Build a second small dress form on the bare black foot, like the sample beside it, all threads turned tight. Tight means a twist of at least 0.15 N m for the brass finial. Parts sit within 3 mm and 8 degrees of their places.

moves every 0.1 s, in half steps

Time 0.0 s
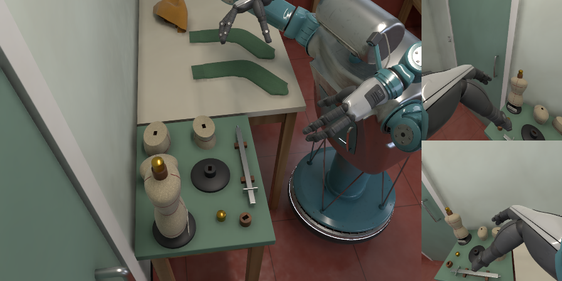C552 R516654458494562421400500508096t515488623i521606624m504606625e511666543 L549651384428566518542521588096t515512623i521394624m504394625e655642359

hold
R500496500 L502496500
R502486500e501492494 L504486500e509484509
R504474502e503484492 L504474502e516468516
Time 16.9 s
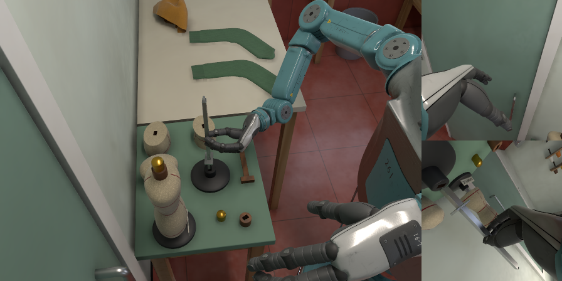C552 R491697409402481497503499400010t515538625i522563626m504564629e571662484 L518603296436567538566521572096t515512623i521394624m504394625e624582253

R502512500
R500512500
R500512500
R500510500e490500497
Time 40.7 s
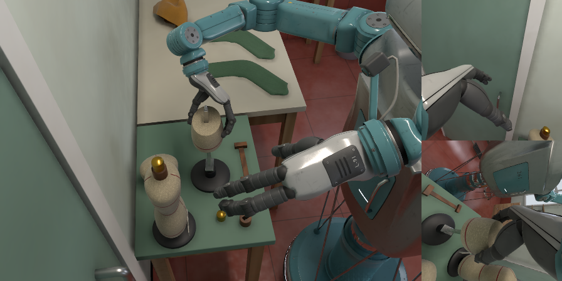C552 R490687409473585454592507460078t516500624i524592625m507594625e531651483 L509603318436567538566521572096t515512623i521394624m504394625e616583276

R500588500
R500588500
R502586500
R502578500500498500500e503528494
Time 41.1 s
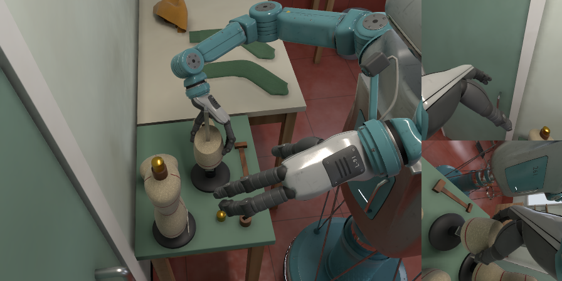C552 R490705409473585454592507461078t516500624i524592625m507594625e533660483 L509603318436567538566521572096t515512623i521394624m504394625e616583276

R500568500e501522492
R500554500
R502540500
R502526500
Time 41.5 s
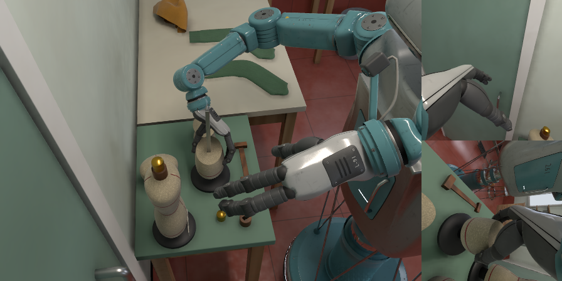C552 R490716409474585453592507461078t516500624i524592625m507594625e533664481 L509603318436567538566521572096t515512623i521394624m504394625e616583276

R500516500
R500508500
R500504500
hold
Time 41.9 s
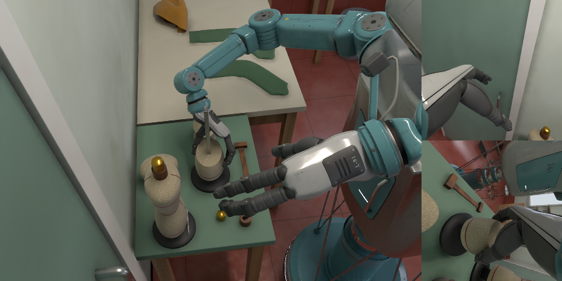C552 R490718409474584453592507461078t515500624i524592625m507594625e533665481 L509603318436567538566521572096t515512623i521394624m504394625e616583276

hold
Rt501522500i498488500m500489499
R500500500t500507500i499496500m500496500
Rt500499500i500501500m500501500
Rt500499500i501501500
Rt500499500i500502500m500502500
Rt500499500i500502500m500502500
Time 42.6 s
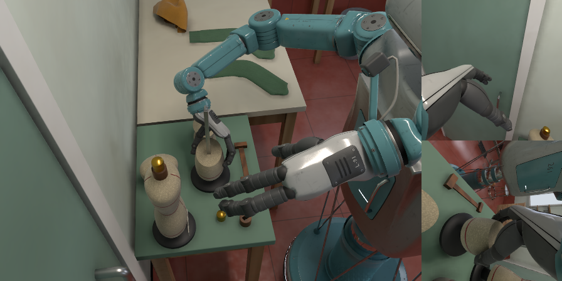C552 R490718409474585454592507461083t515497624i524594625m507596625e533665481 L509603318436567538566521572096t515512623i521394624m504394625e616583276

Rt500496500i500507500m500506500
Rt501491499i500510500m500510500
Ri500508499
Rt500495499i499504499
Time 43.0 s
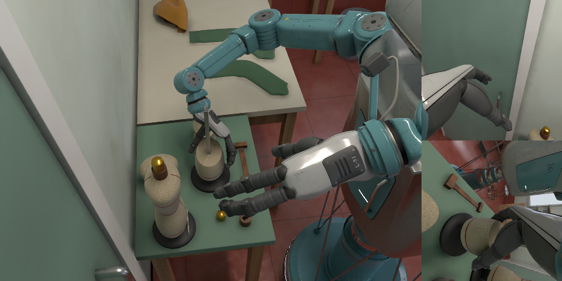C552 R490718409474585454592507461096t516488623i524604625m507605625e533665481 L509603318436567538566521572096t515512623i521394624m504394625e616583276

hold
R500498500i500501500
R502494502
R503486508
R505478513
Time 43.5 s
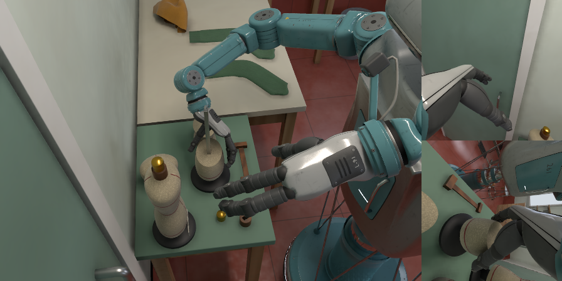C552 R491716409474585454592507461096t515488623i524606624m507606625e533664482 L509603318436567538566521572096t515512623i521394624m504394625e616583276

R506470517
R508464521500502498500
R511460527498506496500
R511462531499512494500
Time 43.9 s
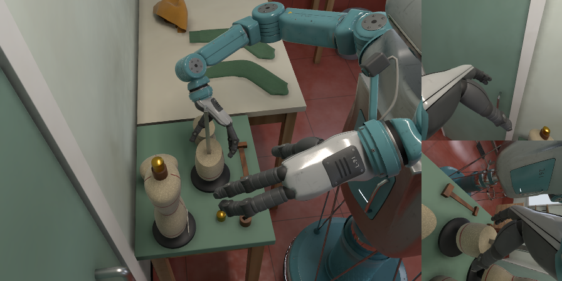C552 R492709414474585454591506460096t515488623i524606624m507606625e536662486 L509603318436567538566521572096t515512623i521394624m504394625e616583276

R511466531499520490500
R509472531500528486500e523482531
R507482531500534482500e527484531
R505492531499542478500e531490532
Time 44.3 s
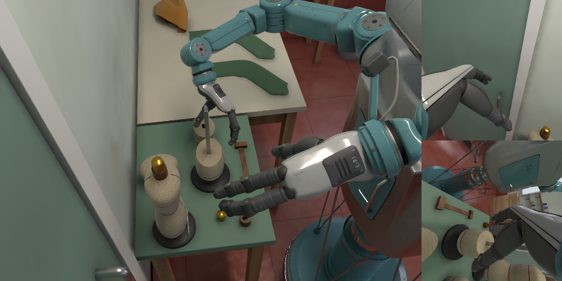C552 R494704421474587459582498443096t515488623i524606624m507606625e541658493 L509603318436567538566521572096t515512623i521394624m504394625e616583275

R503498530499546474500e531494530
R500502532499550472500e531494528
R498502532497550472500
R496504532497550472500
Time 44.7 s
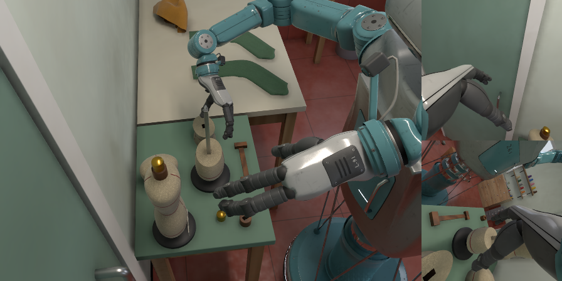C552 R494704428478592466555483418096t515488623i524606624m507606625e548657499 L509603318436567538566521572096t515512623i521394624m504394625e616583275

R492504531497548470500
R490506533497548470500
R488506533499548470500
R488508531498548468500
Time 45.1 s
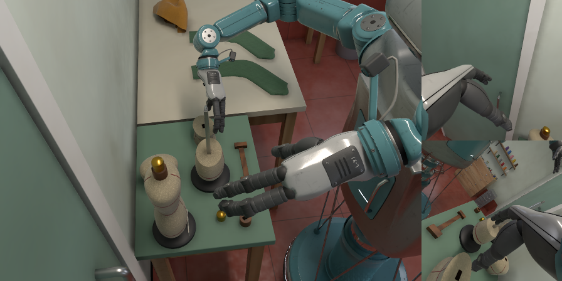C552 R493705435488595471519474405096t515488623i524606624m507606625e553656502 L509603318436567538566521572096t515512623i521394624m504394625e616583275

R486510531498548468500
R482512532498548468500
R481514530498548468500
R481516526496548467500e506494505
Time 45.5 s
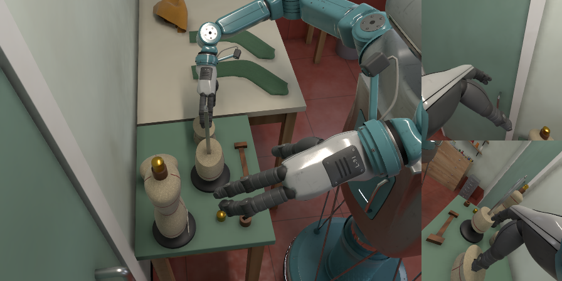C552 R490707441501596471479472406096t515488623i524606624m507606625e556656504 L509603318436567538566521572096t515512623i521394624m504394625e616583276

R481518526496548467500e507492505
R481520526495548469500
R481524526493548469500
R483526524491548469500
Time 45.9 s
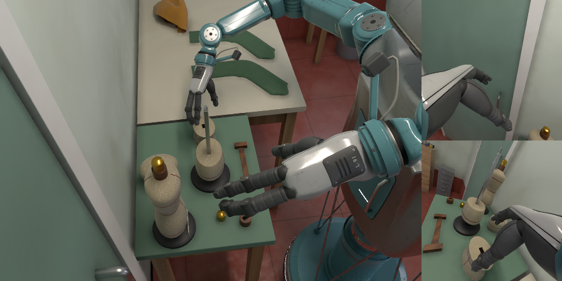C552 R486711446512593465442478421096t515488623i524606624m507606625e557655505 L509603318436567538566521572096t515512623i521394624m504394625e616582276

R485524524491548469500
R487524525491548471500
R489526523491548473500
R492524521491544475500
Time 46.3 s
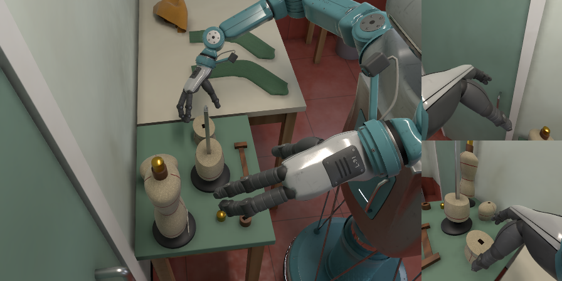C552 R484716451518587454416489448096t515488623i524606624m507606625e559656506 L509603318436567538566521572096t515512623i521394624m504394625e616582276

R494520517490538479500
R496518514492530483500
R497514510495522487500
R497508508497516494500
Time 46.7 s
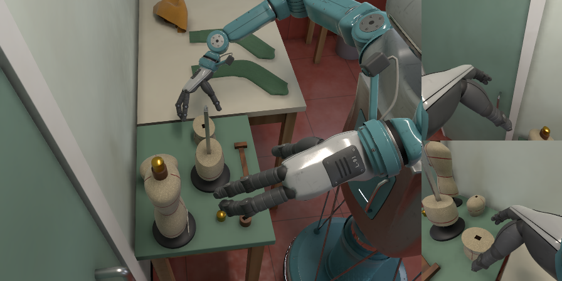C552 R483720453517581445405499469096t515488623i524606624m507606625e561656507 L509603318436567538566521572096t515512623i521394624m504394625e616582276

R500504504498508496500
hold
R500500500500500500500
hold
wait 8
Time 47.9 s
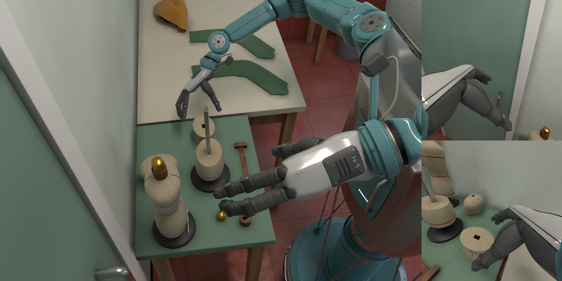C552 R483720454517581443404500472096t515488623i524606624m507606625e561656507 L509603318436567538566521572096t515512623i521394624m504394625e616582276

R500506496t500509502i500493501m500495500
R501512492
R504522486i500494500m500495500
R504530480i499500500m500499500
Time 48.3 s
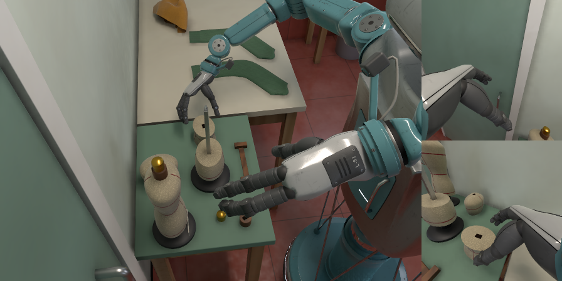C552 R483724452517581443404500472088t515496625i524598625m507601625e561657506 L509603318436567538566521572096t515512623i521394624m504394625e616582276

R507534477t500507501i500498501m500497501
R505534476t500500499i500499500m500497500e489508493
R506530481t500502500i500497500m500498500
R504520484t500506501i500495500m500496500
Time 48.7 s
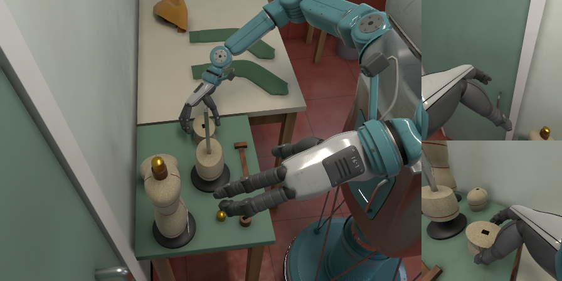C552 R484730447517581443404500472083t515499625i524596626m506598625e558659505 L509603318436567538566521572096t515512623i521394624m504394625e616583276

R503514490t500498500i500501500m500499500
R501508494
R500504498m500501500
hold
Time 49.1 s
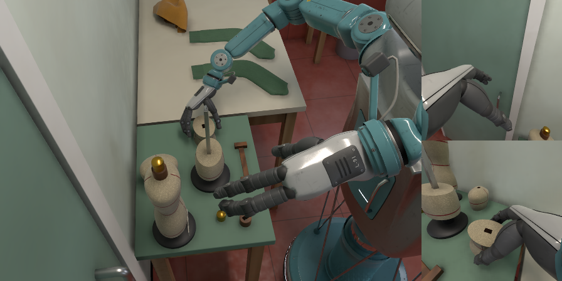C552 R484732446517581443404500472085t515497624i524597626m506597625e558660504 L509603318436567538566521572096t515512623i521394624m504394625e616583276

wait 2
Rt500505500i500496500m500495500
hold
Ri500496500m500495500
Rt500504500i500496500m500495500
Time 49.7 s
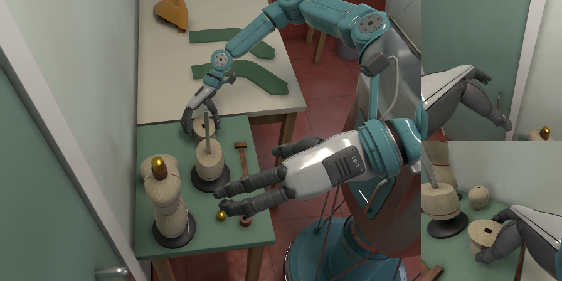C552 R484732446517581443404500472076t515501625i524593626m506592625e558660504 L509603318436567538566521572096t515512623i521394624m504394625e616583276

Rt500504500m500495500
Rt500504500i500496500m500495500
Rt500504500i500496500m500495500
Rt500504500i500496500m500495500
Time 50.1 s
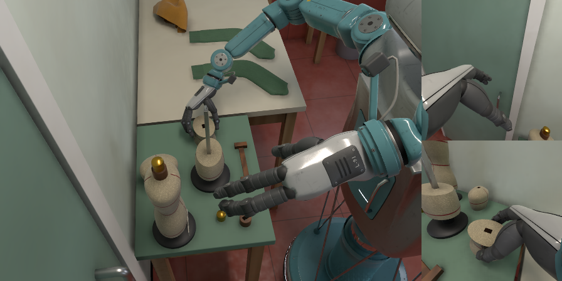C552 R484732446517581443404500472066t515506625i524588626m506586625e558660504 L509603318436567538566521572096t515512623i521394624m504394625e616583276

Rt500504500i500496500m500495500
Rt500504500i500496500m500495500
Rt500504500i500496500m500495500
Rt500504500i500496500m500499500
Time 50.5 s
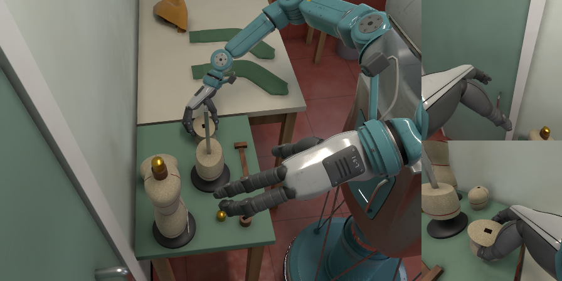C552 R484732446517581443404500472057t515510625i523583626m506581626e558660504 L509603318436567538566521572096t515512623i521394624m504394625e616583276

Rt500499500i500496500m500501500
Ri500501500m500499500
Rt501510500i500496500m500494499
Rt501521498i499491499m500489498
Rt502528495i499487498m500487496
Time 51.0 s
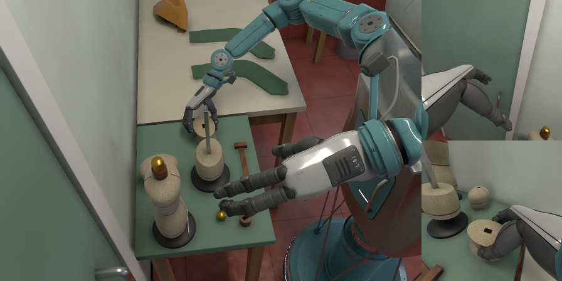C552 R485732446517581443404500472054t515512625i523581626m506580625e558660504 L509603318436567538566521572096t515512623i521394624m504394625e616583276

hold
R500498500t502527495i499486498m499485496
R500492500t501527495
R500482500
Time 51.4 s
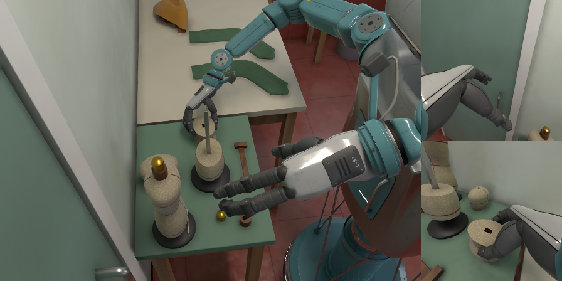C552 R485731446517581443404500472053t515512624i523581625m506579625e558660505 L509603318436567538566521572096t515512623i521394624m504394625e616583276

R500470500
R500454498
R502436498498500500500
R504418496496500498500
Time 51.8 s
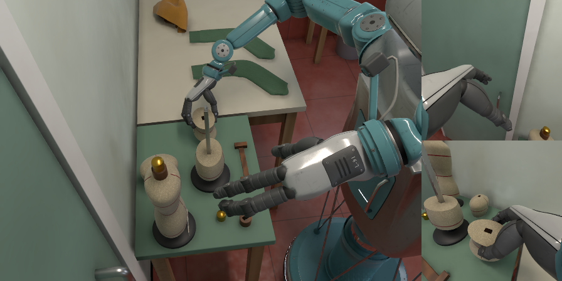C552 R485720446517580443404500472053t515512624i523581625m506579625e560655507 L509603318436567538566521572096t515512623i521394624m504394625e616583276

R505404494
R505394491496502498500
R506386487496504498500
R508382483496504498500
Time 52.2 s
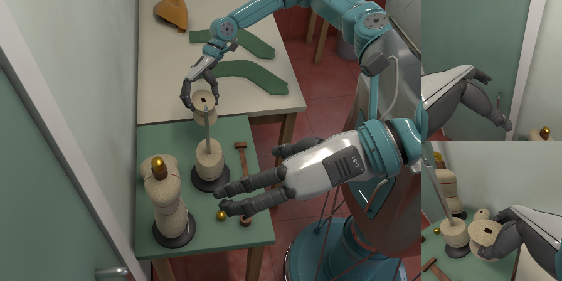C552 R486698444517579441403501474053t515512624i523581625m506579625e565649509 L509603318436567538566521572096t515512623i521394624m504394625e616583276

R510382479498504498500
R511384473498506498500
R512386467498510500500
R511388457500512500500
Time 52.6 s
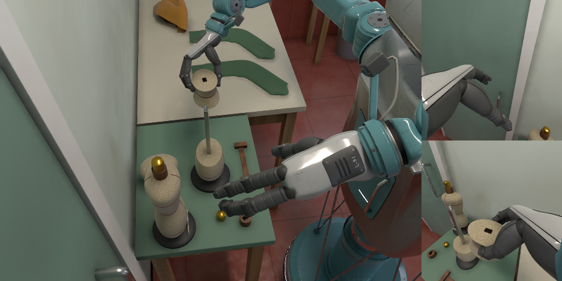C552 R488673438514578439402501480053t515512624i523581625m506579625e567644510 L509603318436567538566521572096t515512623i521394624m504394625e616583276

R510394449500514500500e479472494
R509404439502516500500
R508416428502518500500
R505436424502518502500
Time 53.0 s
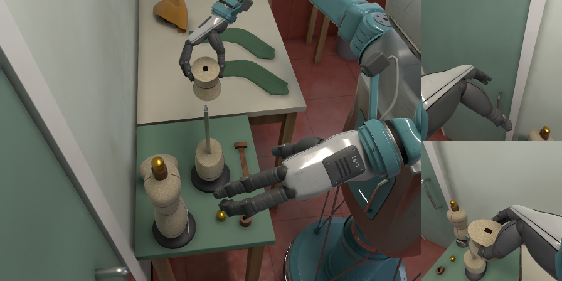C552 R490655424506580440400501491053t515512624i523581625m506579625e561639508 L509603318436567538566521572096t515512623i521394624m504394625e616583276

R500454426502516502500
R499474434502514502500
R498490443502512500500
R499502460502508500500
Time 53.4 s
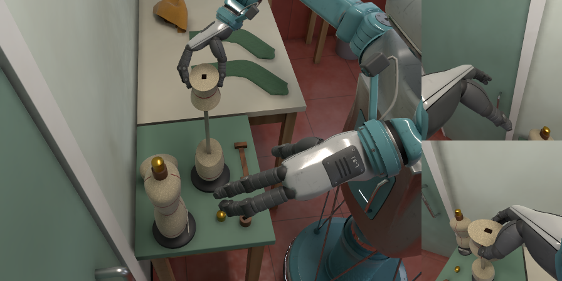C552 R490650411499581441400500501053t515512624i523581625m506579625e550634501 L509603318436567538566521573096t515512623i521394624m504394625e616583276

R499510474
R499514488500502500500
R500514496
R500508500
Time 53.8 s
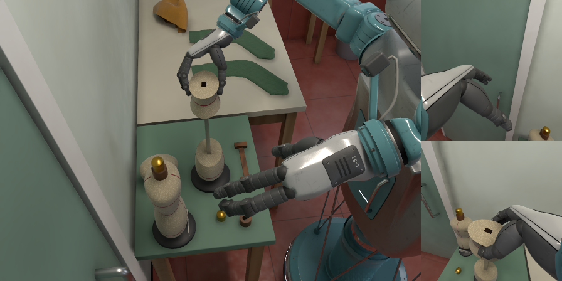C552 R489653409499581441400500502053t515512624i523581625m506579625e548634499 L509603318436567538566521572096t515512623i521394624m504394625e616583276

hold
R500500500
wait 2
R500500500
R500504500502500500500
R500506500
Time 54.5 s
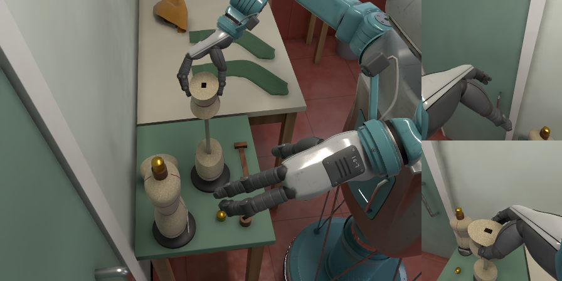C552 R489653409499581442400500502053t515512624i523581625m506579625e548635499 L509603318436567538566521572096t515512623i521394624m504394625e616583276

R500510500
R500510502
R500512502
R500510500
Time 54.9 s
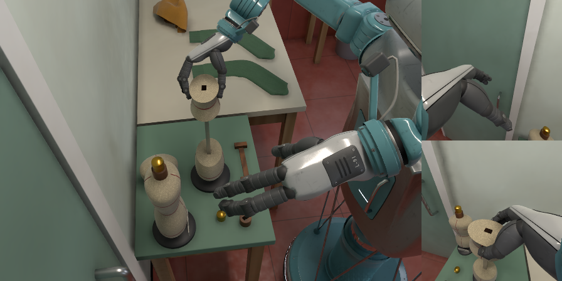C552 R489656409499581442400500502053t515512624i523581625m506579625e548635500 L509603318436567538566521572096t515512623i521394624m504394625e616583276

R500512500
R500512500
R500512500
R500510500e504494502
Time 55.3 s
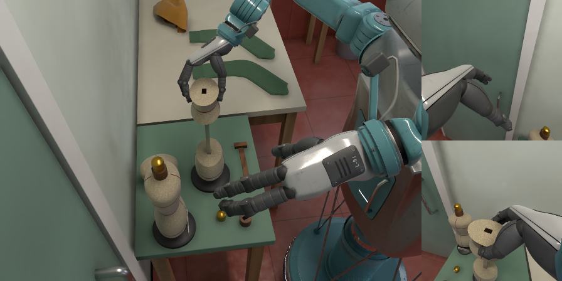C552 R489658409499581442400500502053t515512624i523581625m506579625e548636500 L509603318436567538566521572096t515512623i521394624m504394625e616583276

R500510500e504496502
R500508500
R500508502t501527495m500486497
R500504502
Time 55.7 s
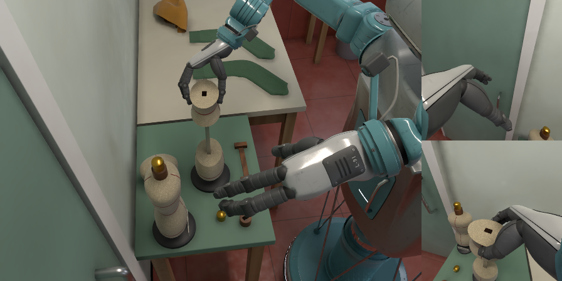C552 R489660409499581442400500502053t515512624i523581625m506579625e548636500 L509603318436567538566521572096t515512623i521394624m504394625e616583276

R500502500
hold
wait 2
R500508500
R502518500
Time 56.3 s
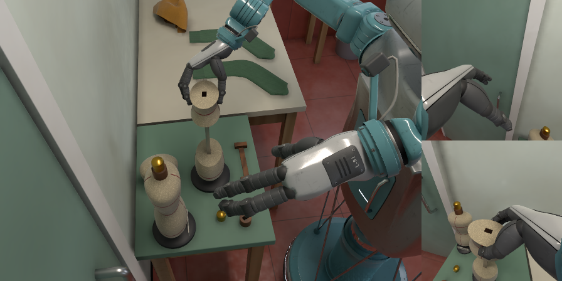C552 R489661409498581442400500502053t514512624i523581625m506579625e548636500 L509603318436567538566521572096t515512623i521394624m504394625e616583276

R502534500
R500550500
R500570500
R500582502
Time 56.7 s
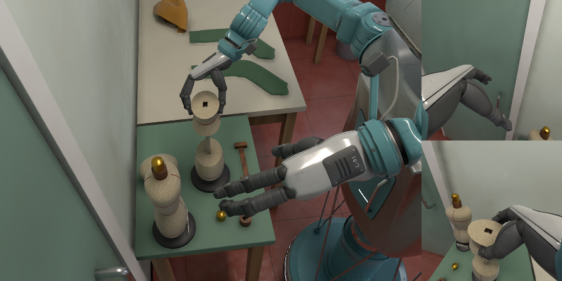C552 R489671409499582442400500502053t514512624i523581625m506579625e549640501 L509603318436567538566521572096t515512623i521394624m504394625e616583276

R500588502
R502592502502498500500
R502586500e498526498
R502576500e498522498
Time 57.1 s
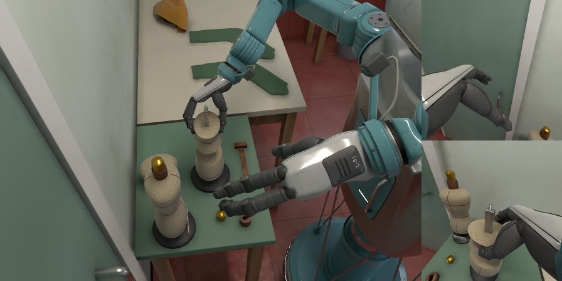C552 R489690409499582443400500501053t514512624i523581625m506579625e549647501 L509603318436567538566521572096t515512623i521394624m504394625e616583276

R500562500e498520498
R500548500
R500532500
R500520500
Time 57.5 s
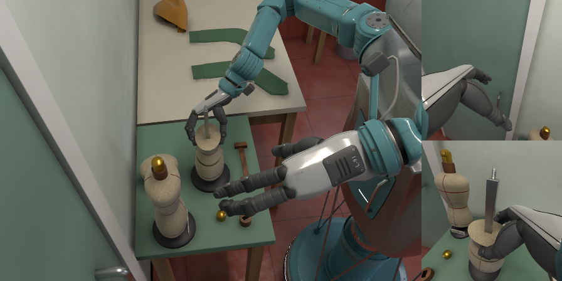C552 R489700409499582443400500501053t514512624i523581625m506579625e549651501 L509603318436567538566521572096t515512623i521394624m504394625e616583276

R500510500
R500504500
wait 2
Rt501514499i500493500m500493499
R500500502t499500500i499500500m500499500
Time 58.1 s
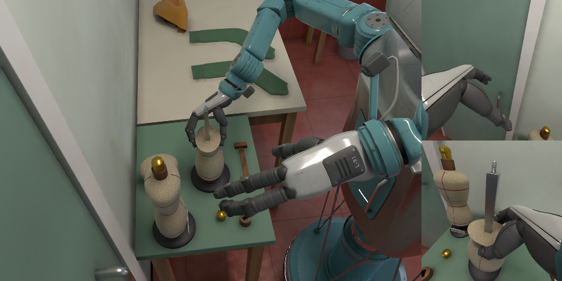C552 R489701409499582443400500501054t515512625i524581626m507580625e549651501 L509603318436567538566521572096t515512623i521394624m504394625e616583276

Rt500499500i500501500m500501500
Rt500499500i500502500m500502500
Rt500499500i500502500m500502500
Rt500498500i500503500m500503500
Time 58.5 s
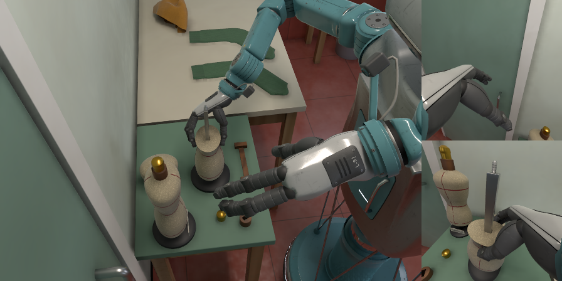C552 R489701410499582443400500501059t515509625i523583626m507582625e549651501 L509603318436567538566521572096t515512623i521394624m504394625e616583276

Rt500493500i500508500m500508500
Rt500488500i500512500m500513500
Rt500489500i500511500m500512500
hold
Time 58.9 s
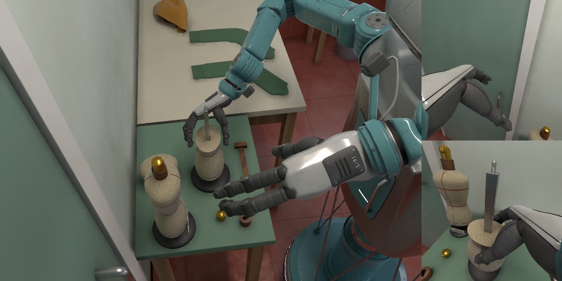C552 R489701410499582443400500501083t515497625i524596626m507595626e549651501 L509603318436567538566521572096t515512623i521394624m504394625e616583276

hold
R500496502t501495500i500505500m500506500
R500490504t501491499i500509499m500510500
R501482510
